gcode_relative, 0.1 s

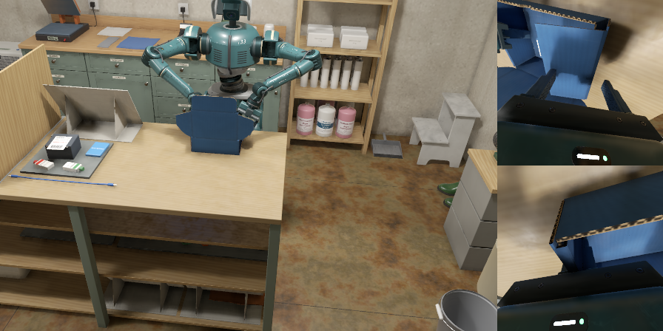R 488 -124 20, 25 0 -97, 0 100 0, 9. L 494 108 109, 24 -38 -89, 10 92 -37, 86. Base. Camera 2370 313 1156, -83 -7 -56, -11 99 3

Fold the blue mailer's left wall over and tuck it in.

T1 G91 G1 X0.0 Y0.0 Z0.0 A0.0 B0.0 C0.0 S0.0
T2 G91 G1 X0.1 Y-1.7 Z-3.1 A0.1 B-0.2 C0.0 S85.8
